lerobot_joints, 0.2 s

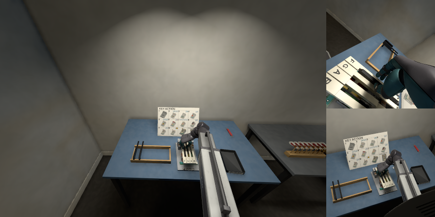R joints 10 85 105 36 -93 -102, 605 13 123, 0 0 -100, -3 100 0, 14, tips 15 33 122, 23 62 123, 7 63 122, -8 31 79, -18 32 70. Torso joints 693. Base. Camera 42 173 872, 83 2 -56, 3 -100 0
{"j1.pos": 9.7, "j2.pos": 85.1, "j3.pos": 105.4, "j4.pos": 36.2, "j5.pos": -93.2, "j6.pos": -102.0, "grip.pos": 15, "thumb_x.pos": 15.2, "thumb_y.pos": 33.2, "thumb_z.pos": 121.8, "index_x.pos": 23.5, "index_y.pos": 62.1, "index_z.pos": 122.8, "middle_x.pos": 6.8, "middle_y.pos": 62.6, "middle_z.pos": 122.4, "ring_x.pos": -8.2, "ring_y.pos": 31.1, "ring_z.pos": 78.6, "little_x.pos": -18.0, "little_y.pos": 32.2, "little_z.pos": 70.5, "t1.pos": 693.1, "forward.pos": 0.0, "left.pos": 0.0, "turn_left.pos": 0.0}

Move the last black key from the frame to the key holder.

{"j1.pos": 9.7, "j2.pos": 83.9, "j3.pos": 107.0, "j4.pos": 36.1, "j5.pos": -92.3, "j6.pos": -102.8, "grip.pos": 15, "thumb_x.pos": 15.1, "thumb_y.pos": 33.3, "thumb_z.pos": 122.6, "index_x.pos": 23.5, "index_y.pos": 61.9, "index_z.pos": 122.9, "middle_x.pos": 6.8, "middle_y.pos": 62.6, "middle_z.pos": 122.4, "ring_x.pos": -8.3, "ring_y.pos": 30.7, "ring_z.pos": 77.4, "little_x.pos": -17.9, "little_y.pos": 32.4, "little_z.pos": 71.0, "t1.pos": 693.1, "forward.pos": 0.1, "left.pos": -0.1, "turn_left.pos": 0.0}
